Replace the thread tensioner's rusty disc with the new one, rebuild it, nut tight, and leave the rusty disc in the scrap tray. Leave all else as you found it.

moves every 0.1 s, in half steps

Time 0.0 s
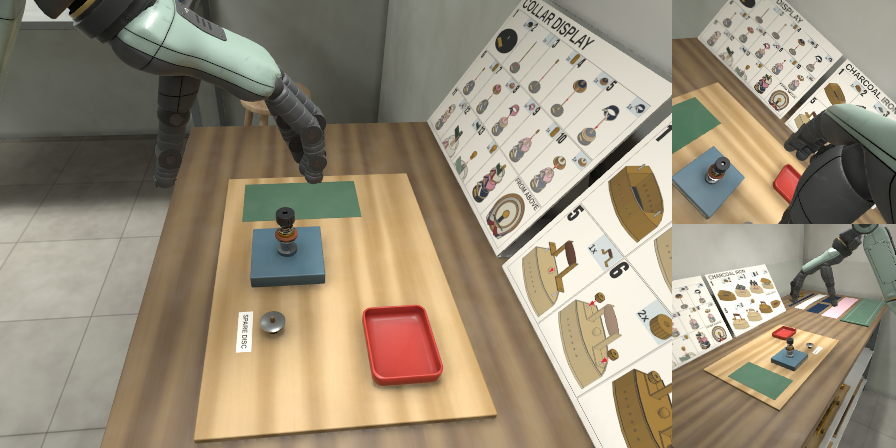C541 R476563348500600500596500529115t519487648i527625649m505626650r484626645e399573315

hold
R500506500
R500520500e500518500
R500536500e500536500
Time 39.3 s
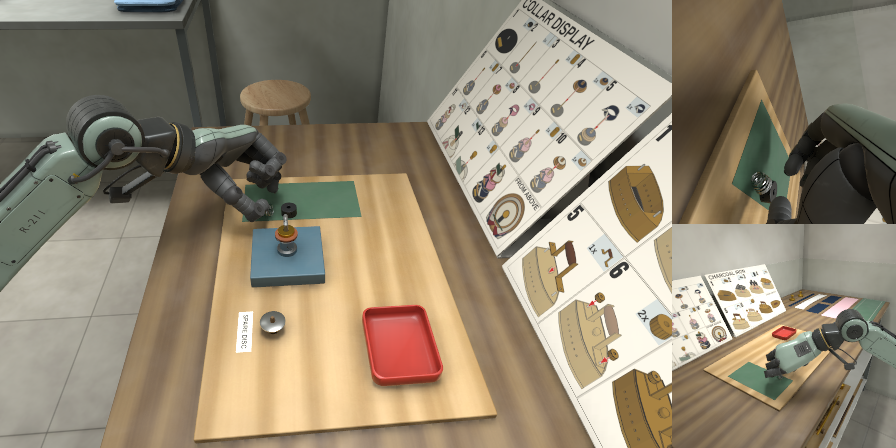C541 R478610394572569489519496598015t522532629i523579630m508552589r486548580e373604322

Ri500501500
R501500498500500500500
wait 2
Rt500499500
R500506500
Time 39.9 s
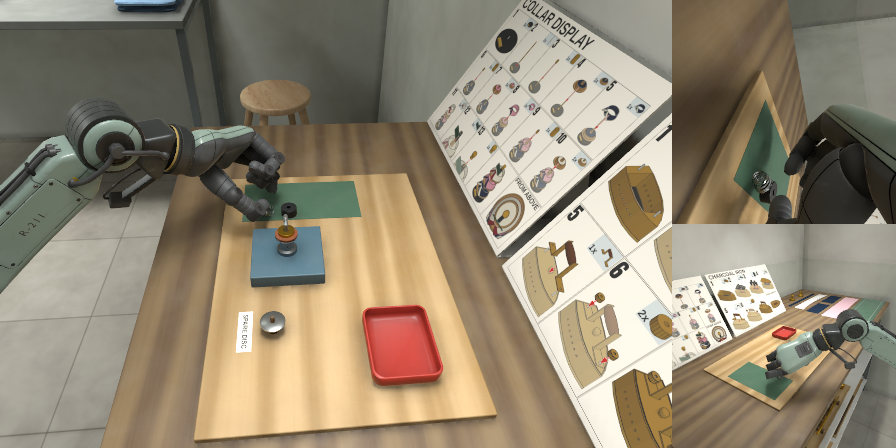C541 R478610394572568490517496598014t522533628i523580630m508552590r487548580e373604321

R500516500500498500500
R500522500
R500524500500498500500
R500520500
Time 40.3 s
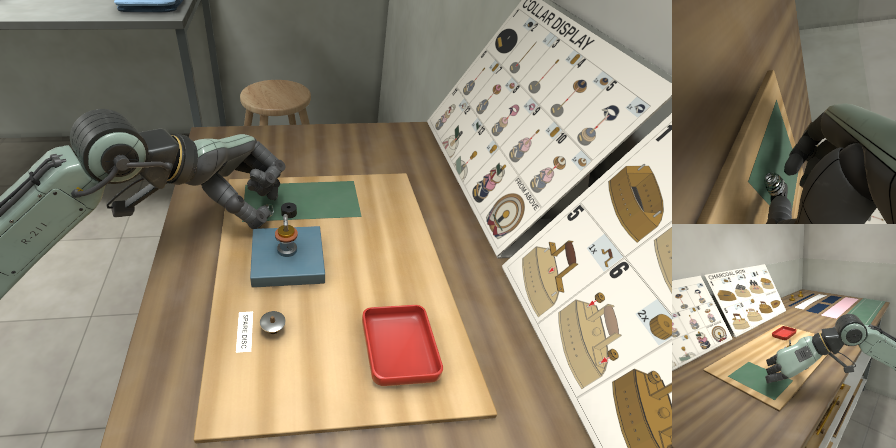C541 R478613394573568490516497599015t522532628i523580630m508552590r487548580e372605320

R500516500
R501516498500498500500
hold
Rt501499501
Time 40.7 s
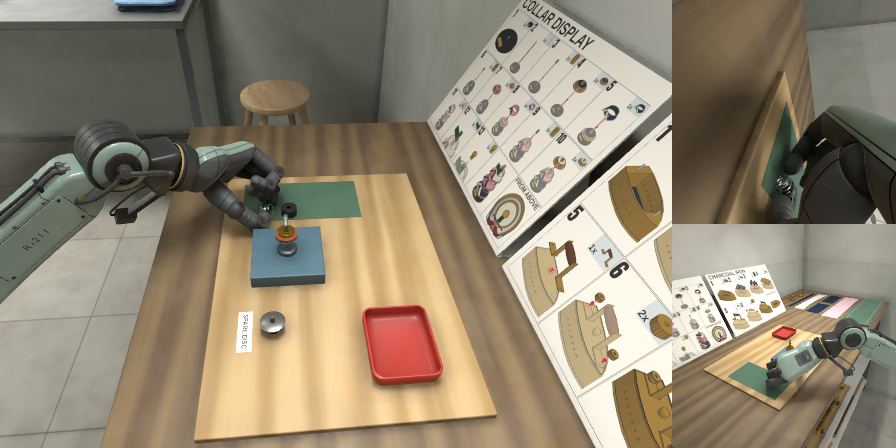C541 R478616394573568491515497599014t522534628i523580630m508552590r487548580e372606320

R501500498
Rt501498501
Rt500502500i500497500
Rt500504500i500495500
hold
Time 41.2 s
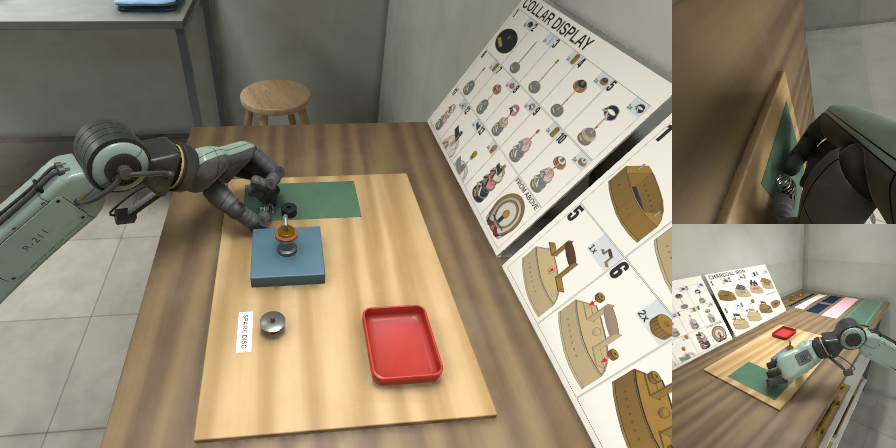C541 R478616394573568491515497599010t522536628i523577630m508552590r487548580e372606320

Ri500495500
Ri500495500
Rt500501500
Rt500499499i500499499m500500499r500500499
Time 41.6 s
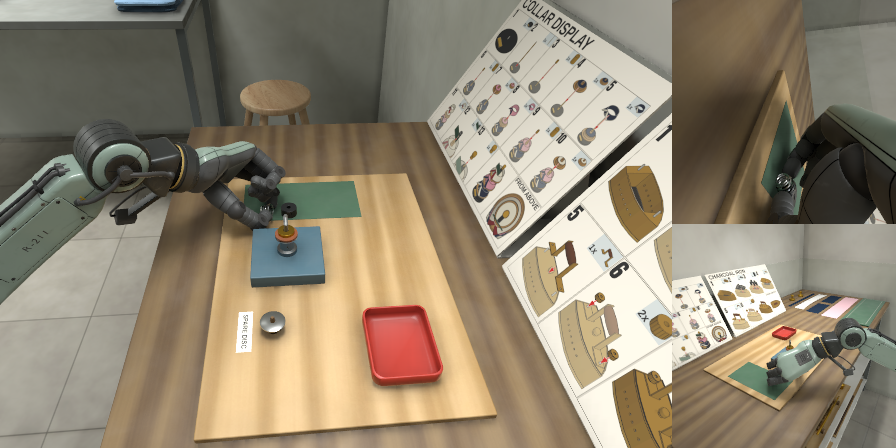C541 R478616394573568491515497599006t522537629i524573631m508552590r487548580e372606320

Rt501501498i501498498m500500497r500500497
Rt501502498m500499496r500500496
Rt500503500i500498500m500500496r500500496
Rt500501500i500499500m500500496r500500496
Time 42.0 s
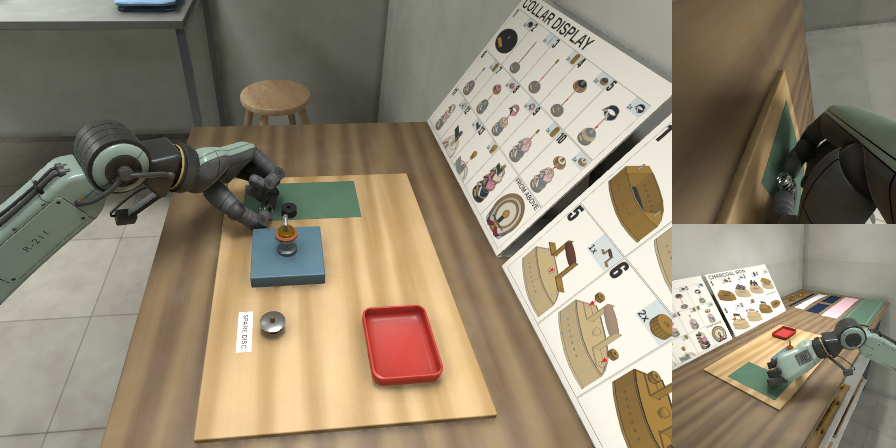C541 R478616394573568491515497599006t522538628i524573630m508552586r487548576e372606320

Rt500501500m500500496
Ri500498500m500500497r500501498
R500496500501502503500
R500488500502502505500
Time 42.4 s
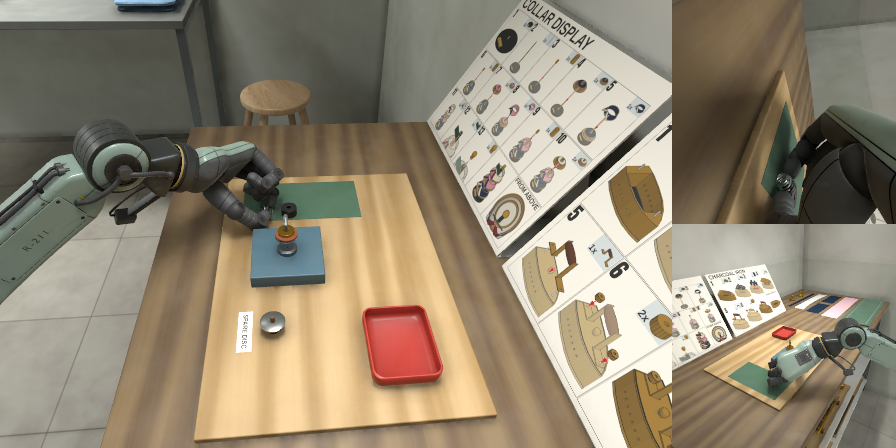C541 R478616394573568491515497599006t522537628i524573630m508552582r487549573e372606320

R501484503505504513500
R500488504509506524500
R500494509512508530500
R500498509514508531500
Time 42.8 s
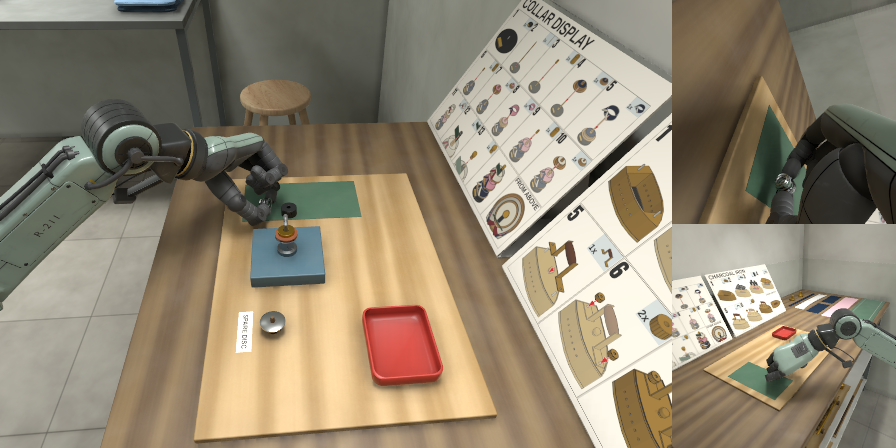C541 R478614395560580493521493598006t522537628i524573631m508552581r487549573e377602322

R498500508514508531500
R498498508514508531500
R499498511512508532500
R500500509512508532500
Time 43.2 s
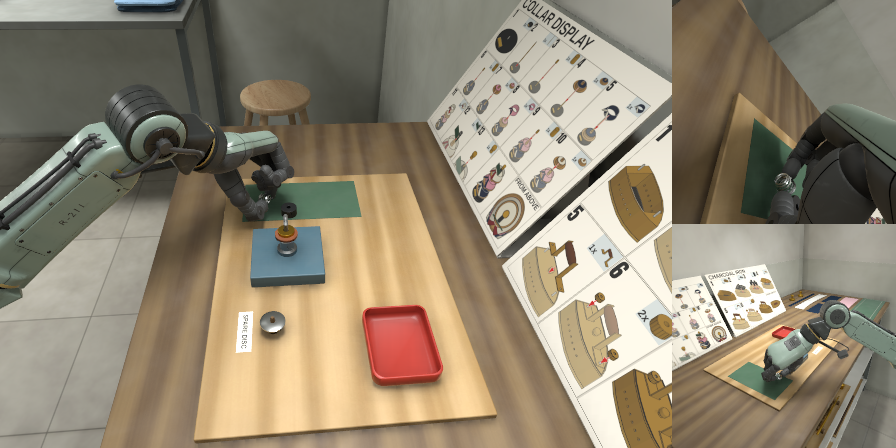C541 R476614397542591498528489595006t522537628i524573631m508552581r487549573e384597324

R500500509514508531500
R498500508514508531500
R498500508512510530500
R498500510512510530500
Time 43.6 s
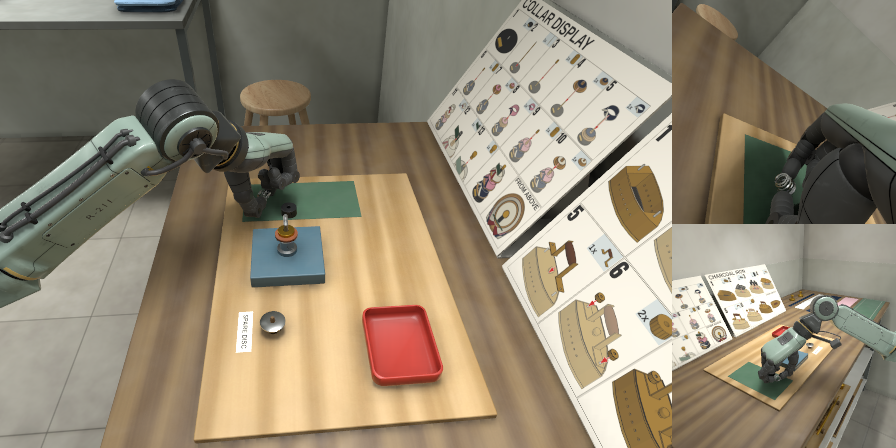C541 R475615400517598506538487592006t522537628i524573631m508552581r487549573e390592324

R498502510514508531500
R500500509514508531500
R498500508512508530500
R498500510512508530500
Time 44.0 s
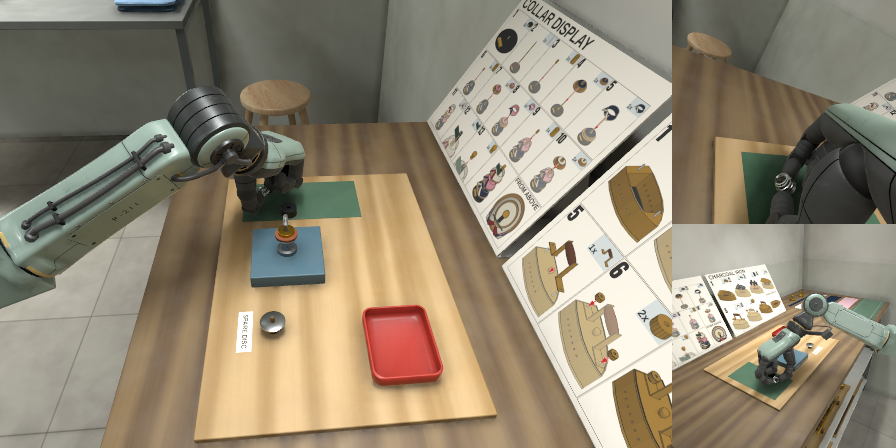C541 R474615402494599516547489588006t522537628i524573631m508552581r487549573e395587324

R498504508514508531500
R498504508514508531500
R498506508514508531500
R499506506512510530500
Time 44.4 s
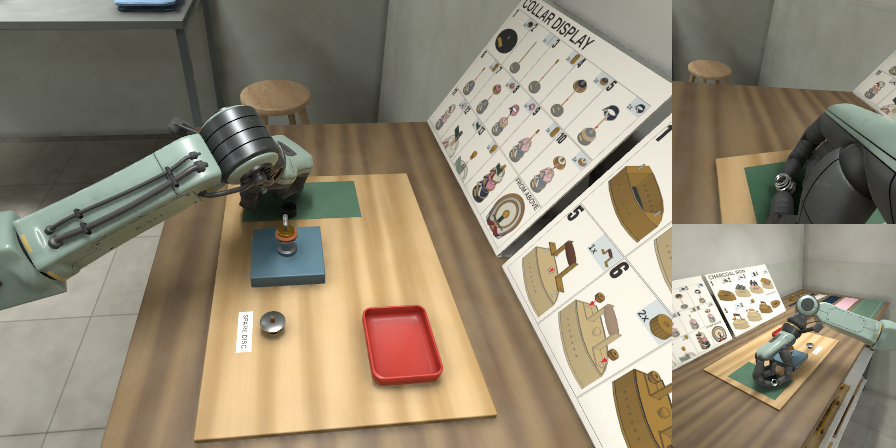C541 R472616405472592527554492584006t522537628i524573631m508552581r487549573e400583323

R498510504510508527500
R499512502509506519500t500502500i500497499m500500501
R500512500506504511500
hold
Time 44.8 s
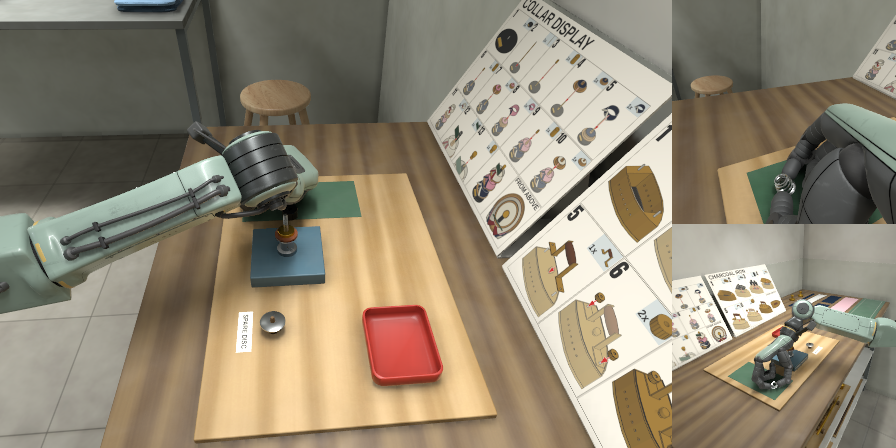C541 R472618406460585534559496580006t522537628i524572631m508552582r487549573e403580323

R500504500
Rt500503499i501497498m500501499r500500499
Ri501496498m500501498r500501498
Rt500502500i500498499m500500499r500500499
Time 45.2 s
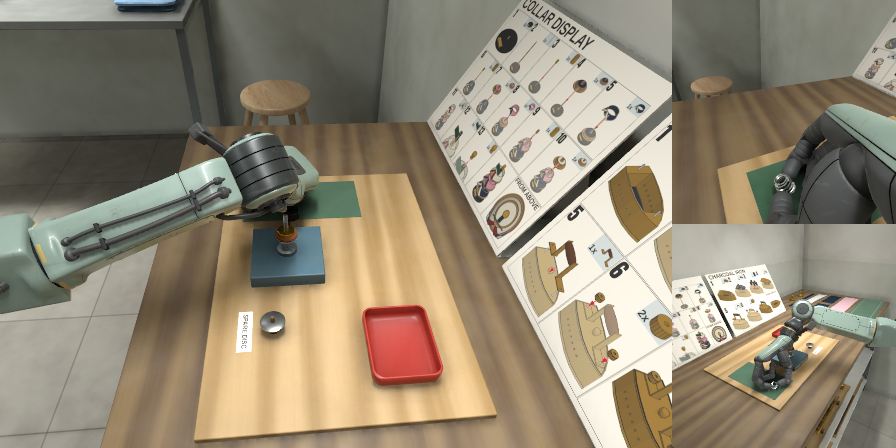C541 R472618406459585534559496580006t523537628i524572630m508553581r487550572e403580322

Rt499500500i500500501m500499501r500500501
Rt500499500i500501500
Ri500501500
Rt500498500i500501499
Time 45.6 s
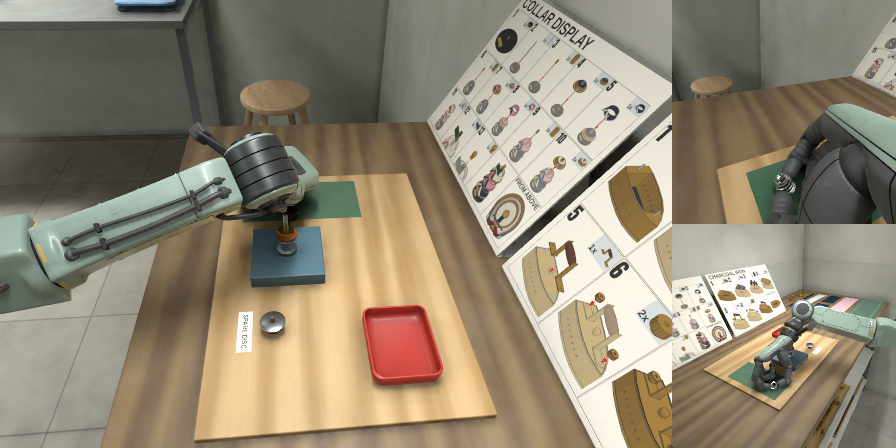C541 R472618406459585534560496580006t523537628i524573631m508552582r487550572e403580322

Ri500501500
Rt500493502i499506500m500500501
Rt500490502i499509500m500500504r500499504
Rt499490502i499507500m500500505r500499505
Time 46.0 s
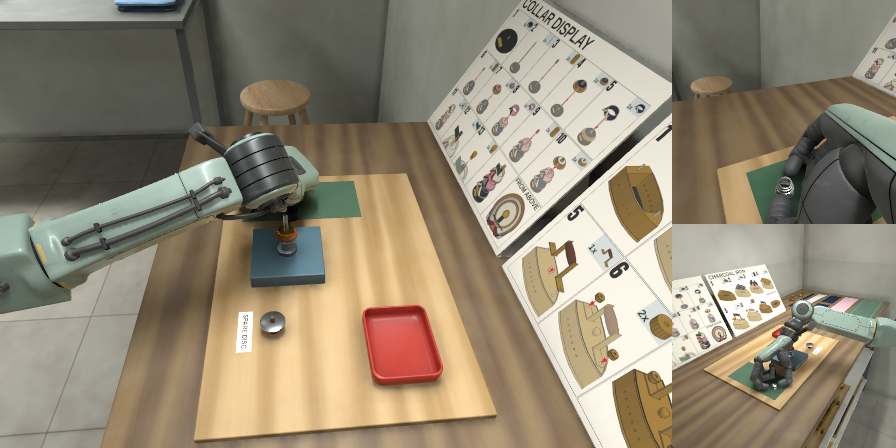C541 R472618406460585534559496580015t523532628i523579631m508552584r487549574e403580323

Rt498492501m500500505r500499505
hold
Rm500501502r500500502
hold
R500502500t498499500m500500501
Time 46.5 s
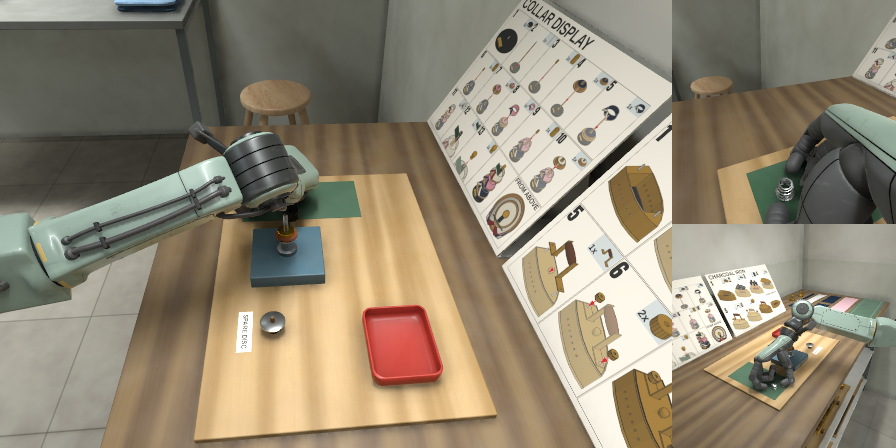C541 R472618406459585534559496580022t523526628i523583631m508552589r487549579e403580323

hold
Rt498500500
R500496500t498501500
R501486498
R500470500t500502501
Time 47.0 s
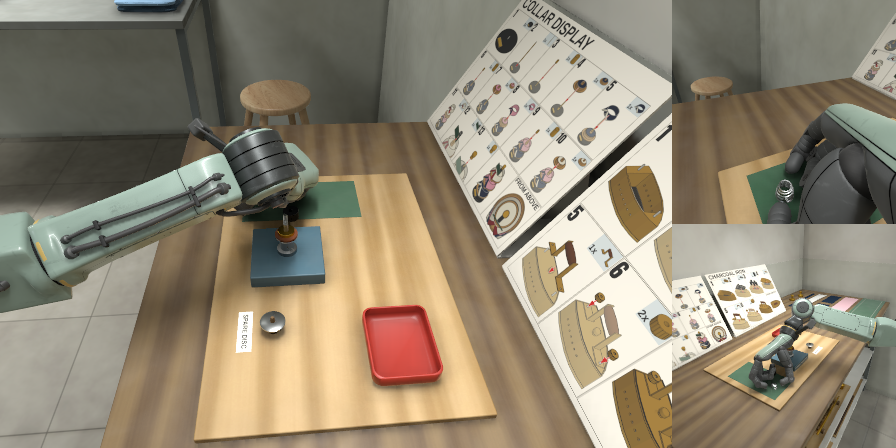C541 R472616406460585534560496580021t521527628i523583631m508552590r487549579e403580323

R500452500t501503501
R498442499498504499500t501503500
R499440497493512497500
R502444490488520492500
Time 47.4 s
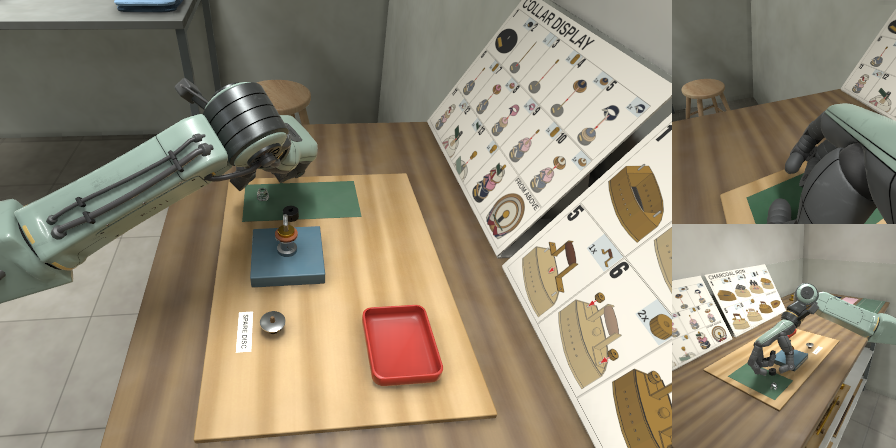C541 R472603405464587534565497576018t522530629i523583631m508552590r487549579e403580323

R505450480485526491500
R508458468482528492500
R513470458482528492500
R516480450483528490500
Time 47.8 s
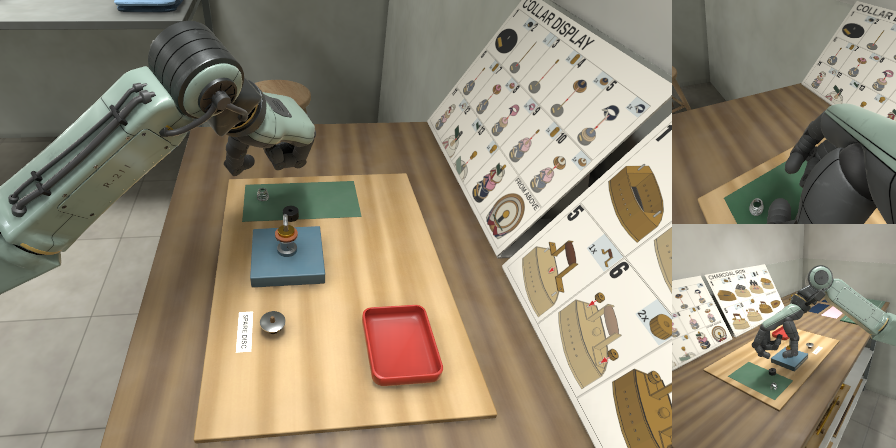C541 R475595397477593529580500560018t522530629i523583631m508552590r487549579e399583324

R515490448483528490500
R515494448480528491500
R517498448480528491500
R517502448481528489500
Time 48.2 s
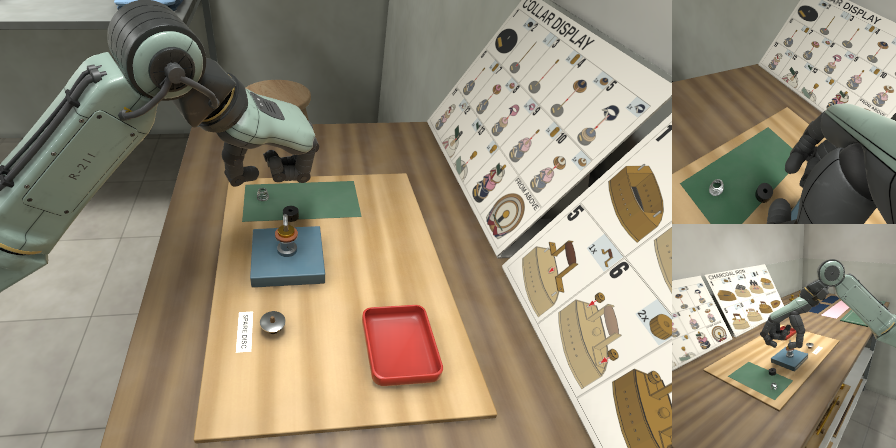C541 R479594385490597520591501541018t522530629i523583631m508552590r487549579e397587323

R517502448481530489500
R517500448480530491500
R517500448480528491500
R516504450482526492500
